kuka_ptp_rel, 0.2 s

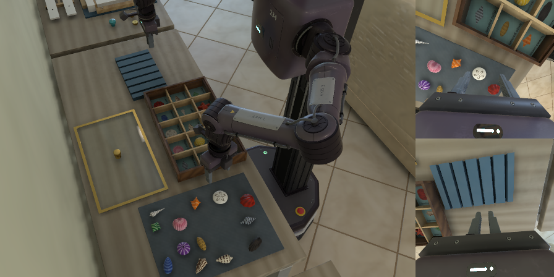R joints 102 80 -115 103 -77 -1 -67, 409 -423 132, 0 0 -100, 0 -100 0, 16. L joints 97 57 -118 119 -69 -7 -102, 386 236 101, 0 0 -100, -95 -32 0, 66. Torso joints 794. Base. Camera 687 898 1198, -23 -57 -79, -93 37 0

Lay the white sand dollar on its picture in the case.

R: PTP_REL {A1 -0.03, A2 -0.07, A3 -0.01, A4 -0.11, A5 0.03, A6 0.04, A7 -0.04}
L: PTP_REL {A1 -0.80, A2 4.33, A3 -0.92, A4 -1.92, A5 1.27, A6 -0.44, A7 -3.96}
